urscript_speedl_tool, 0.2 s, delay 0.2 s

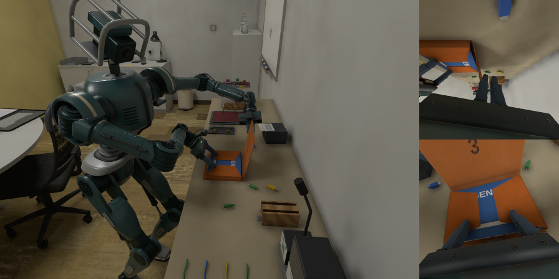R 15 620 964, 74 67 -7, -10 0 -100, 89. L 193 548 1060, -3 65 -76, 96 -20 -21, 8. Base. Camera 1435, -1 47 88, 100 2 0

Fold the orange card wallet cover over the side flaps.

speedl(in_tool([0.000, 0.000, 0.000, 0.00, 0.00, 0.00]), a=5) # right
rq_move(48) # right
speedl(in_tool([-0.040, -0.063, 0.049, 0.01, -0.02, -0.06]), a=5) # left
rq_move(230) # left
set_base([0.000, 0.000, 0.00])
